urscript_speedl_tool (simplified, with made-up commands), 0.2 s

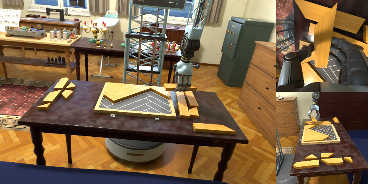R 302 514 1200, -4 99 16, 18 17 -97, 46, tips 0 -35 176, 30 34 178, 0 34 178, -30 34 178. Camera 612, 4 43 90, 100 -8 0

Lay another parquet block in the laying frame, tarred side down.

speedl(in_tool([-0.175, 0.008, 0.017, 0.20, 0.26, 1.30]), a=5)
rq_move(202)
set_thumb([0.000, 0.000, 0.000])
set_index([0.000, 0.000, 0.000])
set_middle([0.000, 0.000, 0.000])
set_ring([0.000, 0.000, 0.000])
